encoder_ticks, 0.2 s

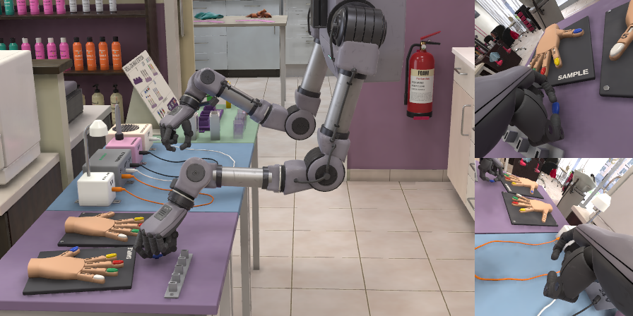R joints 11 0 112 27 -89 -28, 502 -182 120, 1 12 -99, 79 60 8, 10, tips 16 29 109, 22 64 109, 5 43 74, -11 40 66, -27 38 59. L joints 8 -2 86 -24 -63 39, 524 316 7, 2 0 -100, -83 -56 -1, 11, tips 15 -27 108, 22 -62 109, 5 -45 65, -12 -41 58, -27 -39 52. Torso joints 498. Base. Camera 346 1871 739, -1 -95 -30, -100 2 -2
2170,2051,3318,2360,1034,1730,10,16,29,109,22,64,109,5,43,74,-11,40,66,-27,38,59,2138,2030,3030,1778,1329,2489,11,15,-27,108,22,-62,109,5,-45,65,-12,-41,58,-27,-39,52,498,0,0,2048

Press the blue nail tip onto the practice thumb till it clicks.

2170,2051,3318,2360,1034,1730,10,15,29,109,22,64,109,5,44,74,-11,40,66,-27,38,59,2139,2030,3029,1778,1331,2489,0,16,-31,107,21,-59,108,5,-44,65,-11,-41,58,-27,-38,53,498,0,0,2048
